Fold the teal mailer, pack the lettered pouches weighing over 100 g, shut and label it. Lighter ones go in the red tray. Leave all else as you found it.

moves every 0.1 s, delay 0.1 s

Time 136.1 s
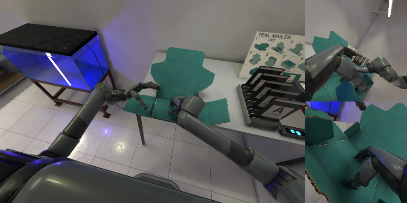C553 R531646342499600502487498599082t515496623i528594625m506594624r483595621e595608250 L495613340585513449449541424096t517513622i529395624m506393625r482393621e410616266

Lt500503499i500495498m500498499
Lt500510496i501487494m500492496r500496498
Lt500518490i502482489m500488492r499492495
Lt500520487i502481486m500481486r498483488
Li502486488m500487489r498481486
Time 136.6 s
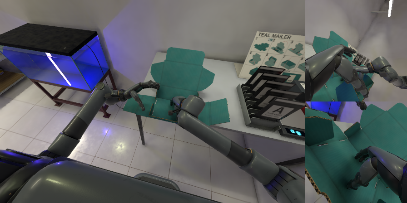C553 R531646342499600502487498599082t515496623i528594625m506594624r483595621e595608250 L495613340585513450449541424096t517526615i530382618m506384619r481388618e410616265

Lt500508493i501492492m500488491
Li500496495r499492493
hold
L502502503t501500500i500500499m500500499r500499499
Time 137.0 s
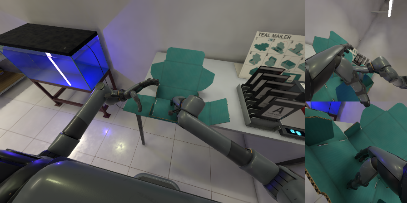C553 R531646342499600502487498599082t515496623i528594625m506594624r483595621e595608250 L495613340585513450449541424096t516537606i532370607m506369608r480370605e410616265

L508510514
L514520527
L514525531
L510525527
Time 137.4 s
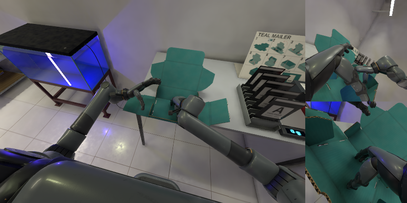C553 R531646342500600502487498599082t515496623i528595625m506594624r483595621e595608250 L499619347585513449449541424096t517537607i532370606m506370607r480370604e414617271

L505520516
L502514507
L501509502
L500506501
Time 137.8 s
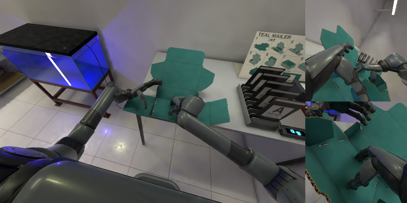C553 R531646342499600502487498599082t515496623i528594625m506594624r483595621e595608250 L501626353585512450449541424096t517537607i532370606m506370607r480370604e421617277

L500504502
hold
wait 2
L501502501
L501504501
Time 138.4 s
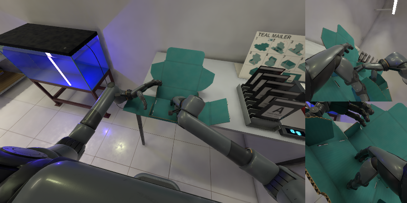C553 R531646342499600502487498599082t515496623i528594625m506594624r483595621e595608250 L501627353586513450449541424096t517537607i532370606m506370607r480370604e421617278

L501506501
L500506502
L500506500
L499507495
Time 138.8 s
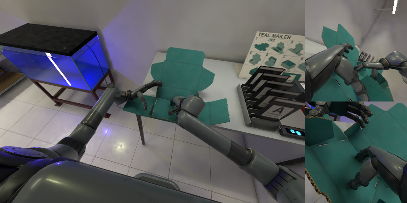C553 R531646342499600502487498599082t515496623i528594625m506594624r483595621e595608250 L501628352586513450449541424096t517537607i532370606m506370607r480370604e422617278

L498508492
L498508490499500500500
L497507490r500504503
L497507490r501506504
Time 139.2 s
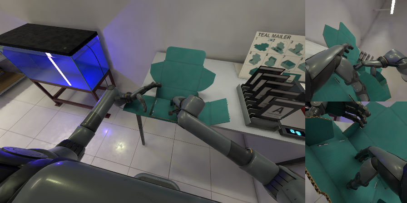C553 R531646342500600502487498599082t515497623i528595625m506594624r483595621e595608251 L500629350586513450450543425096t517537607i532370606m506370607r479366601e421618275

L497508490498500501500
L497509490r501507505
L497508490r501507505
L497508489496500501500r501507505
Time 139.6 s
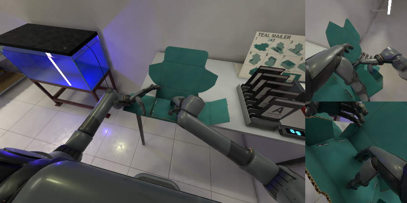C553 R531646342500600502487498599081t515497623i528595625m506595624r483595621e595608251 L499630345586514451450546426096t517537607i532370606m506370607r479367602e420619271

L496509489496499500500r501506505
L497508490
L498507493496499501500
L500506496497497501500r500502501
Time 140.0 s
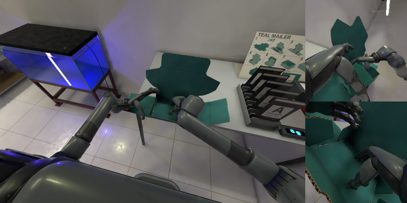C553 R531646342500600502487498599081t515497623i528595625m506595624r483595621e595608251 L497631340586513452451546426096t517537607i532370606m506370607r480372606e418620265

L502505498497493501500r500501500
L505505497497490501500
L508506497497487501500r500501501
L511506496497486500500
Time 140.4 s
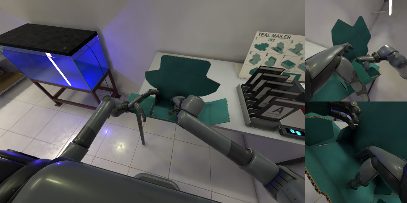C553 R531646342499600502487498599082t515497623i528595625m506595624r483595621e595608250 L499631338590513459458546422096t517537607i532370606m506370607r480371605e418621258

L510506497497488500500r500502501
L505505499
hold
L500505501496499501500
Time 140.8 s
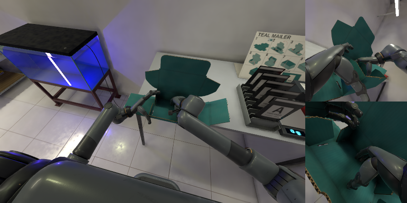C553 R531646342499600502487498599082t515497623i528595625m506595624r483595621e595608251 L502632337596513473470546417096t517537607i532370606m506370607r479368603e420623250

Lr500504503
hold
L500504502t500499501r501506506
L500503504495499500500t499496503i500502502m500501501r501507506
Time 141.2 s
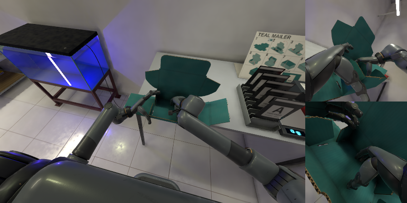C553 R531646342500600502487498599082t515497623i528595625m506595624r483595621e595608251 L502632337596513474471546416096t517537607i532370606m506370607r479368603e420623250

L500502505494499501500
L500501506494500501500i500502502
L500501506494500501500t500497502i500502501m500501501r501506504
L501501506493500501500t500497502i500502501m500502501
